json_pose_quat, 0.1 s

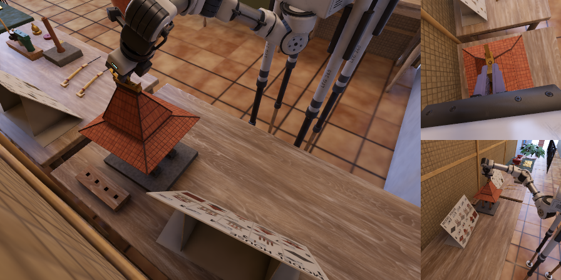R 858 -118 389, 15 -56 -81, -97 -25 0, 7. Base. Camera 1051 418 776, -43 -45 -78, -73 69 0
{"arm": {"position": [0.858, -0.118, 0.389], "rotation": [0.186, 0.753, -0.583, 0.242], "gripper": 0.007}, "base": [0.000, 0.000, 0.000]}

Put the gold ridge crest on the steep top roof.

{"arm": {"position": [0.858, -0.118, 0.388], "rotation": [0.186, 0.753, -0.583, 0.241], "gripper": 0.028}}
